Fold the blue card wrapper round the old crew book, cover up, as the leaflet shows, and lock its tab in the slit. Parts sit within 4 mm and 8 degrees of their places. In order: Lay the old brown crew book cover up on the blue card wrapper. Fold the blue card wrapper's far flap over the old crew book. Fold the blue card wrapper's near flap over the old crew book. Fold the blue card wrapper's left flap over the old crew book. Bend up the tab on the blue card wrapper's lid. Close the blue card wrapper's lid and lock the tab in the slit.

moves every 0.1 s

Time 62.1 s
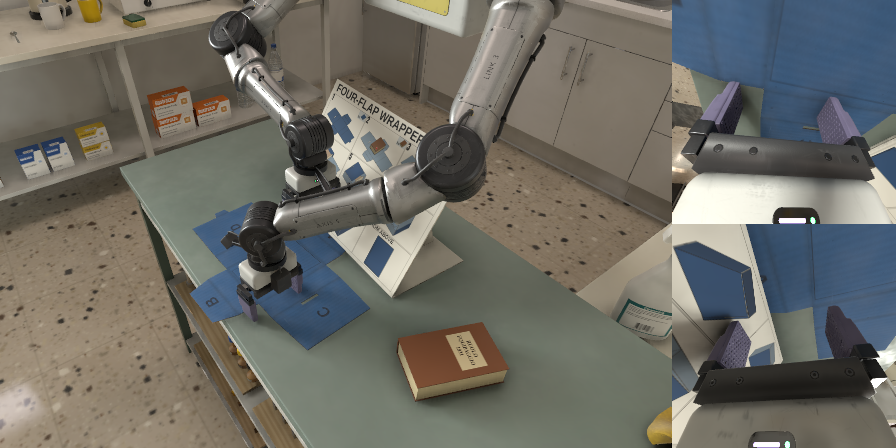C540 R485665452499600500420499440094e442597518 L468681400500600500573500568094e543603402

hold
hold
hold
hold
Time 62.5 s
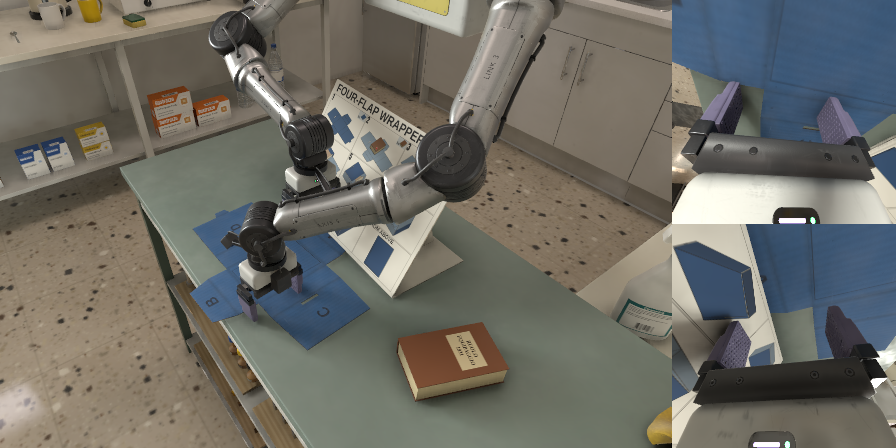C540 R485665452499600500420499440094e442597518 L468681400500600500573500568094e543603402

hold
hold
hold
hold
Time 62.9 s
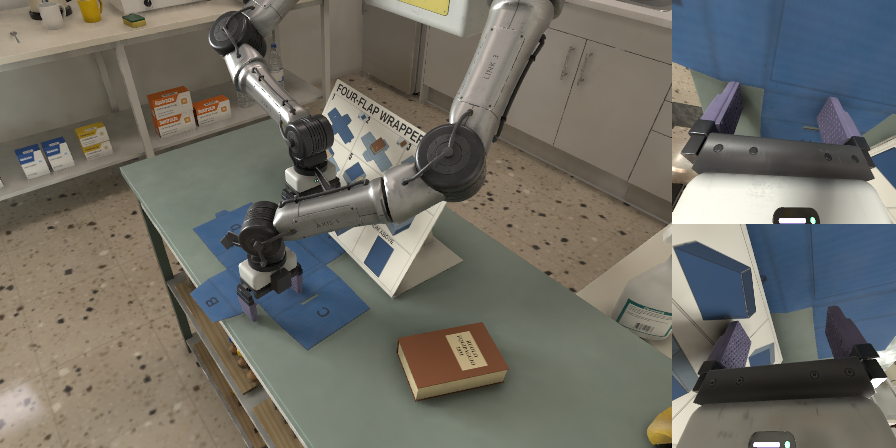C540 R485665452499600500420499440094e442597518 L468681400500600500573500568094e543603402

hold
hold
hold
hold
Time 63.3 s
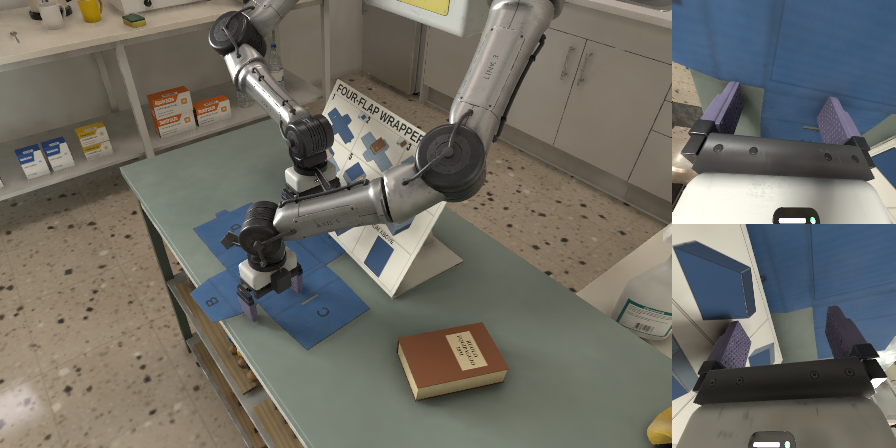C540 R485665452499600500420499440094e442597518 L468681400500600500573500568094e543603402

hold
hold
hold
hold
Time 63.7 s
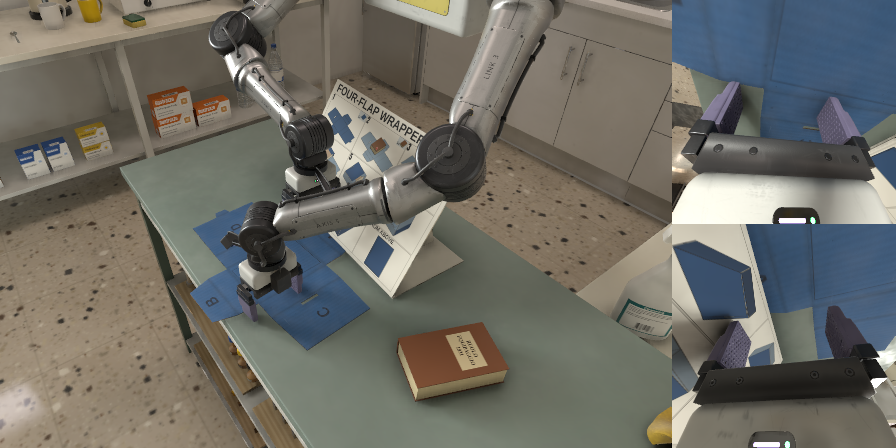C540 R485665452499600500420499440094e442597518 L468681400500600500573500568094e543603402

hold
hold
hold
hold
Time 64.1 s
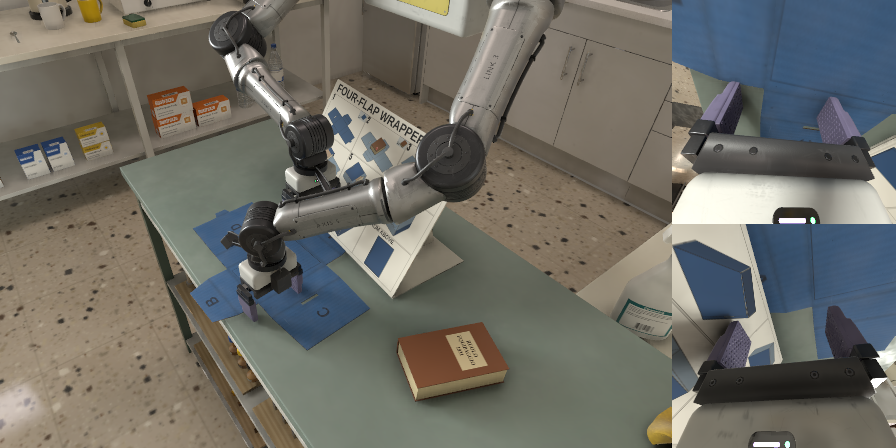C540 R485665452499600500420499440094e442597518 L468681400500600500573500568094e543603402

hold
hold
hold
hold
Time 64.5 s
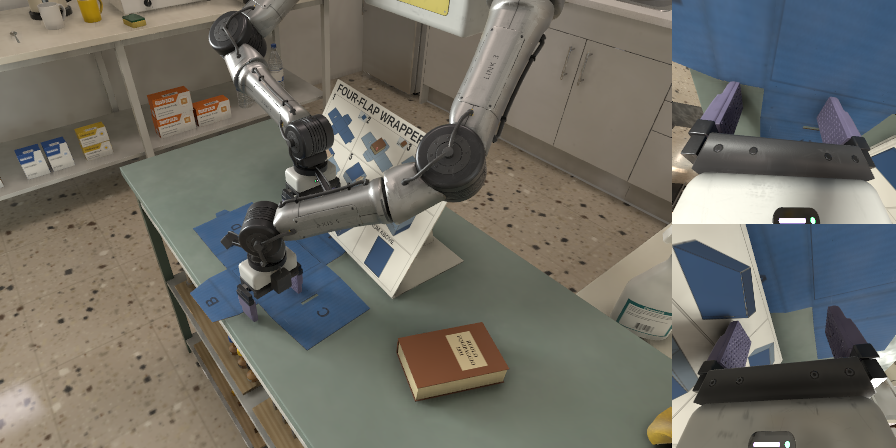C540 R485665452499600500420499440094e442597518 L468681400500600500573500568094e543603402

hold
R497500499500500500460 L500496500500500500460
R494501499500500500460 L501491501500500500460
R491502500501500499460 L505487503500501500460
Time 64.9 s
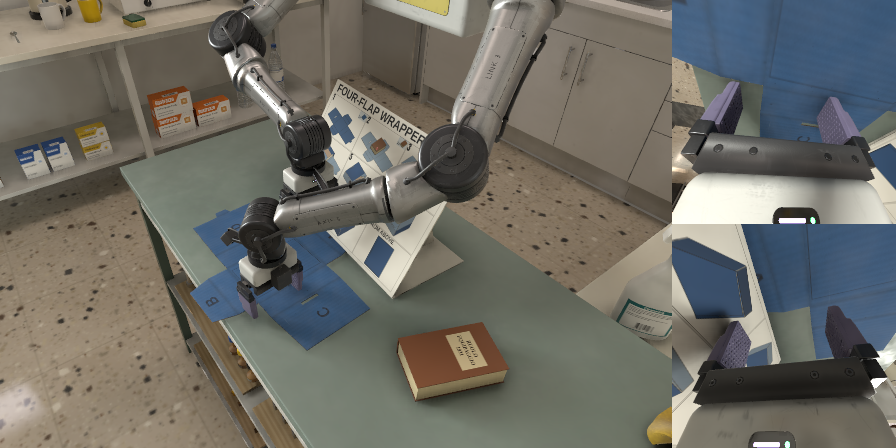C540 R483666452500600500420500440094e442596518 L468678401500600500573500568094e544603401

R489504502 L512486507500502499500
R489505504 L520487513500502499460
R490505506500499500460 L527489518501502500460
R491505506500499500460 L530492520501502500460
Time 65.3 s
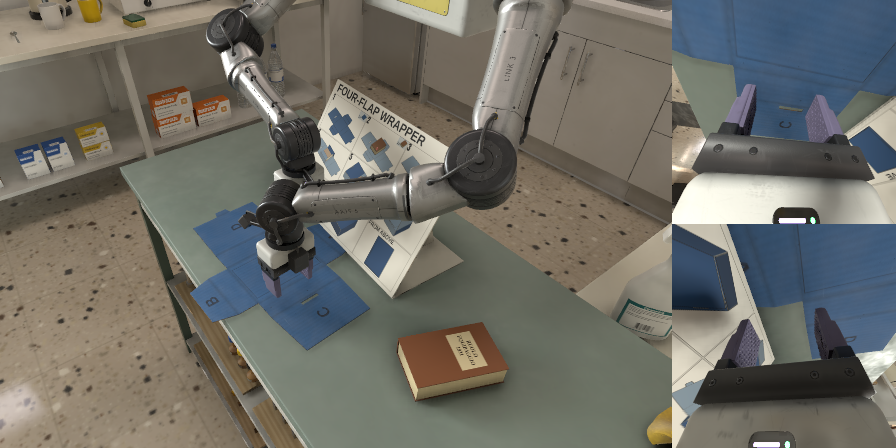C540 R478668453500600500420501440064e440596520 L477673407500600501575500566058e553602396

R491506506500500499460 L531495520501502499460
R491507507501500499460 L530497521500502499460
R491507507501500500466 L531499521500502499460
R493508506 L531501520501503499462
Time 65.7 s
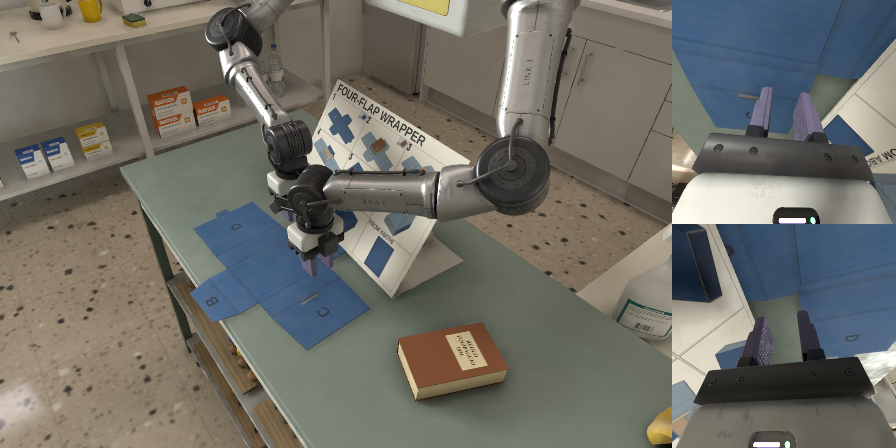C540 R475671456501600501420502440028e439596523 L491672416501600501577499564024e565603394

R494508505500499499500 L530503520
R495507504 L523505516501502499500
R497506502 L516506511500502499500
L508504505
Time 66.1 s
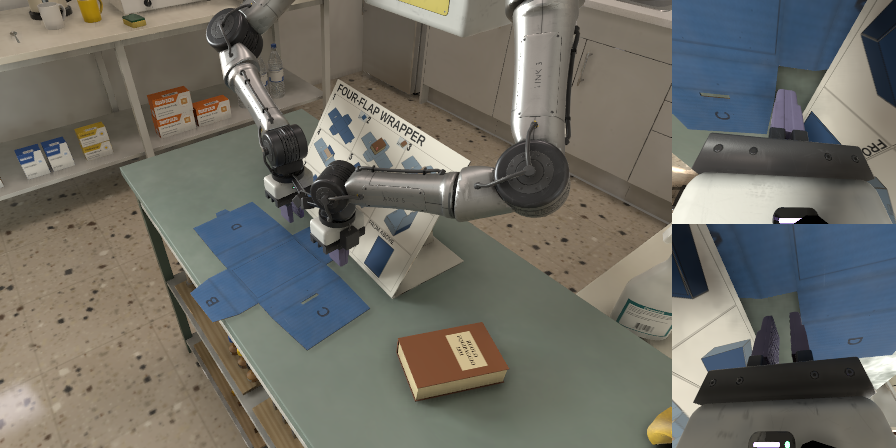C540 R473674457502600501421503439017e439597525 L500674422502600501579498561000e572604394

hold
R500500500
hold
hold
hold
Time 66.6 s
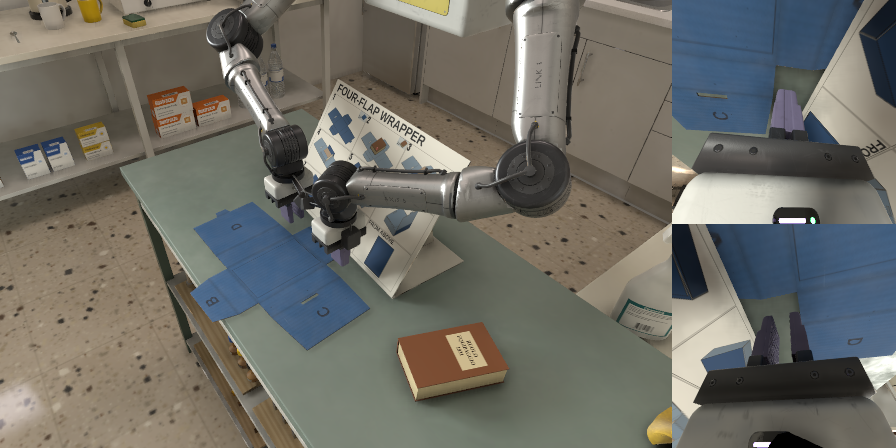C540 R473674457502600501421502439017e439597525 L500674422502600501579498561000e572605394

R500500499
R500500498
hold
hold
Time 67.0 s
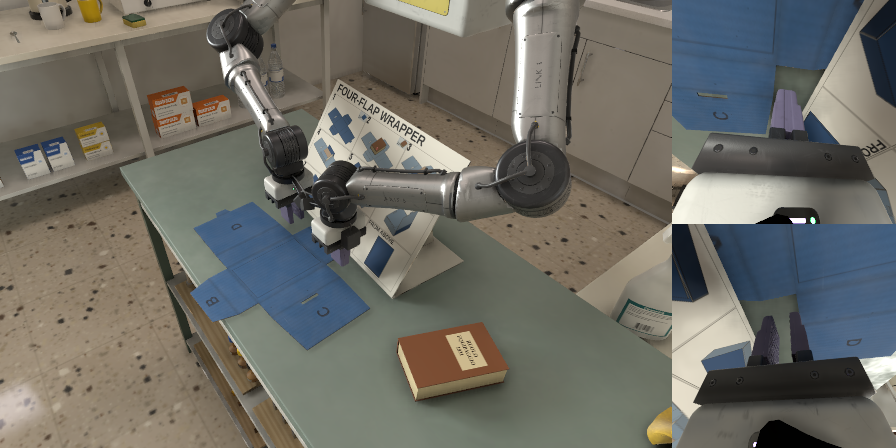C540 R473674457502600501421502439017e439597525 L500674422502600501579498561000e572605394

hold
hold
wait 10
R507505506501500500520 L506506505501500499518
R512511511501500499500 L511511508502500498500
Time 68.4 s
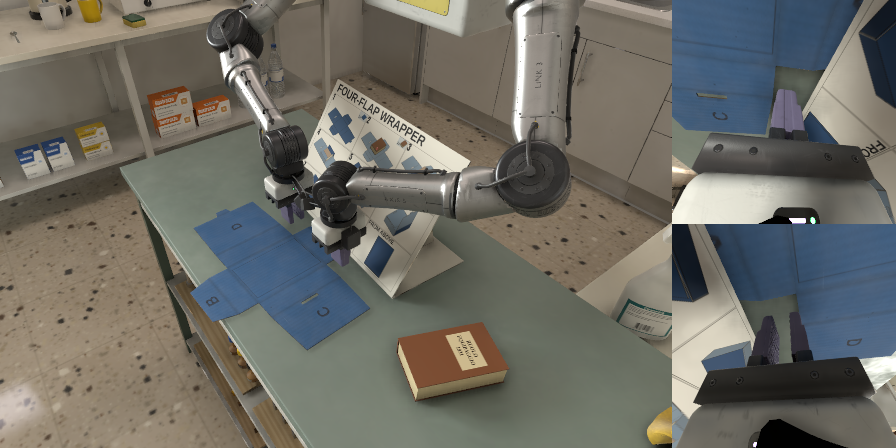C540 R474674458502600502421503439017e439598525 L501674423503600502579497561000e573605394

R510514509 L510513507
R503513504 L504512503
R499509499 L499510500
R500507499 L498508499
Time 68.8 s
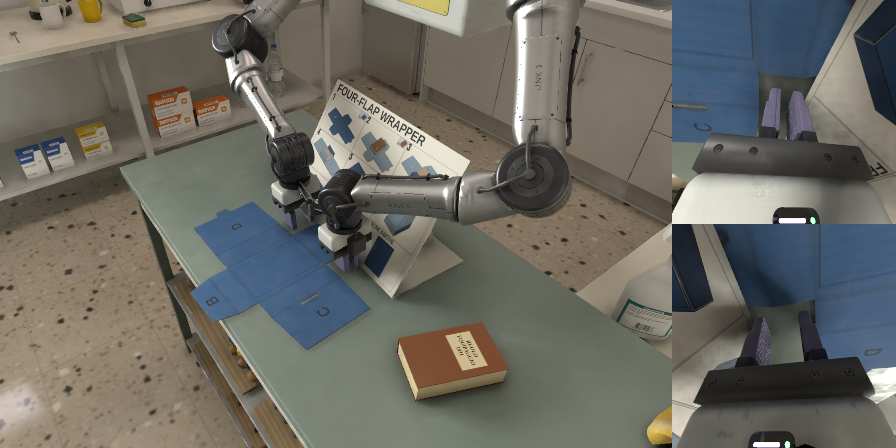C540 R476679460503600502421504439037e442601526 L503680424504600503579495561017e574607396

R501506500 L500506500
R500505501500500500504 L500504500500500500504
R500503500 L500503500
R499503500500500500504 L499504499500500500504
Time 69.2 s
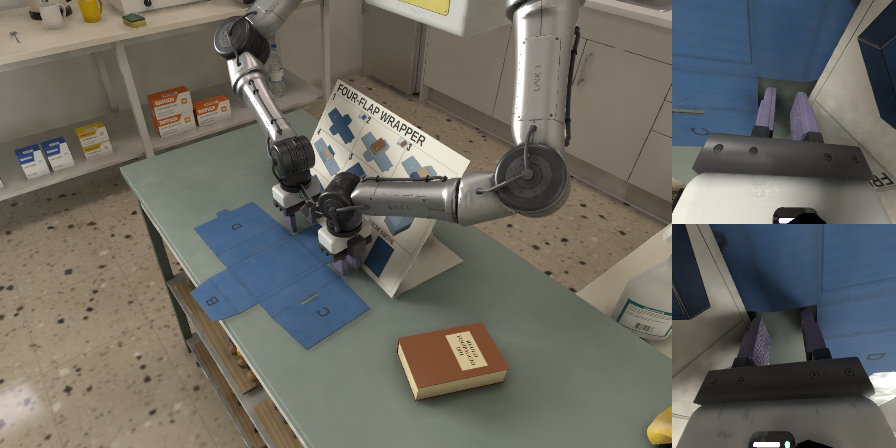C540 R477681460503600502421503439040e442601526 L503681425504600503579495561021e573607396

hold
R498503499500500500505 L498504498500500500505
hold
R496503498500500500504 L496504497500500500505
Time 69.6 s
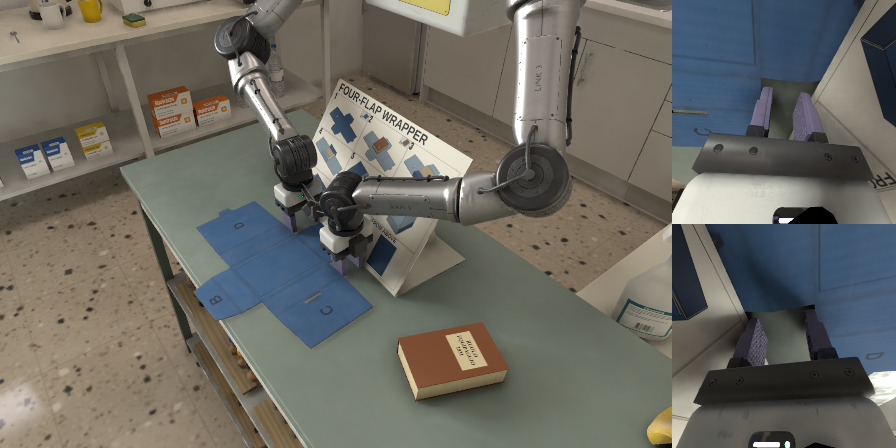C540 R477681461502600502421503439048e442601526 L504681425504600503579495561028e574607396

hold
R495503497501500499507 L495504496500500500507
hold
R494503496500499500500
